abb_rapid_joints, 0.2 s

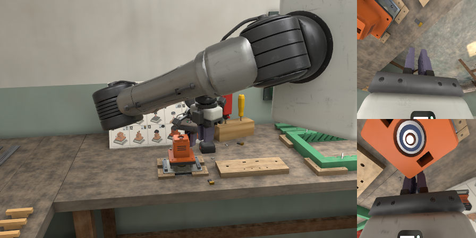R joints 80 18 -116 74 98 -55 -59, 556 -72 79, -7 15 -99, 92 39 -1, 8. L joints 67 22 -89 114 67 -92 1, 391 20 179, 0 0 -100, -100 0 0, 12. Torso joints 486. Base. Camera -254 717 564, 70 -63 -32, -67 -74 -2
T_ROB_R: MoveAbsJ [79.7,17.7,-115.7,73.9,97.5,-54.8,-59.0], vmax, fine, tool0;
T_ROB_R: g_MoveTo 7.7;
T_ROB_L: MoveAbsJ [67.1,22.0,-89.1,114.2,67.4,-91.6,1.4], vmax, fine, tool0;
T_ROB_L: g_MoveTo 12.3;
Set_torso [485.9];
Set_base [0.0,0.0,0.0];

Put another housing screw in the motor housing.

T_ROB_R: MoveAbsJ [79.5,17.7,-115.7,73.7,97.5,-54.7,-59.1], vmax, fine, tool0;
T_ROB_R: g_MoveTo 0.4;
Set_base [0.1,0.0,0.0];
